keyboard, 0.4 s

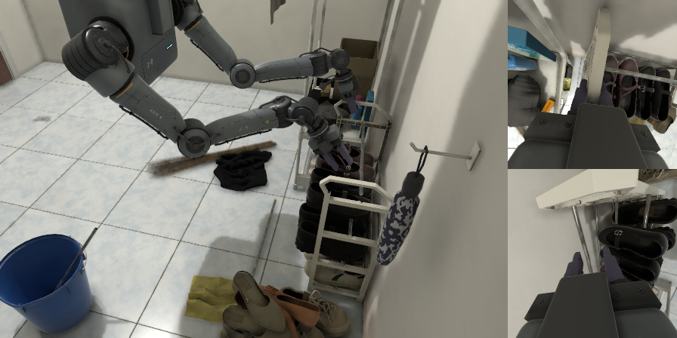R 286 727 905, 61 76 -22, -75 64 14, 40. L 404 742 1267, 40 90 -20, -25 -10 -96, 21. Base. Camera 1309, 1 64 77, 100 -1 0

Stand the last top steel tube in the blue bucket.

R> d41 f18 s15 L> x21
